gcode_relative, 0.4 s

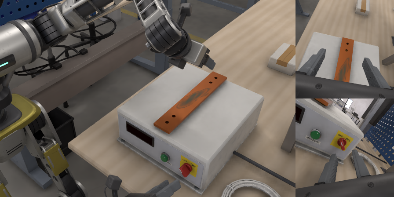R 609 99 78, 17 98 -9, 70 -5 72, 32. L 495 360 255, 0 74 -67, 100 0 0, 80. Camera 849 -278 725, -48 59 -65, 77 63 0

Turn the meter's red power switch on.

T1 G91 G1 X0.1 Y42.6 Z-1.8 A0.0 B0.0 C-0.5 S32.0
T2 G91 G1 X0.1 Y-0.1 Z0.0
